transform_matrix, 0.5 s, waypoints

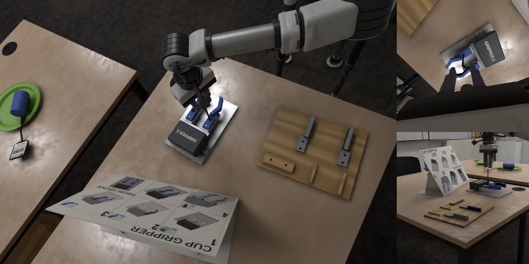R 702 -339 170, -1 4 -100, 81 -59 -3, 32. Camera 1023 -122 821, -32 -28 -90, -25 94 -21
matrix: 0.591 0.806 -0.013 0.702 0.806 -0.590 0.040 -0.339 0.025 -0.035 -0.999 0.170; gripper: 0.032

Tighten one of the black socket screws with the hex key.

matrix: -0.030 0.999 -0.011 0.702 0.999 0.030 0.038 -0.339 0.038 -0.010 -0.999 0.170
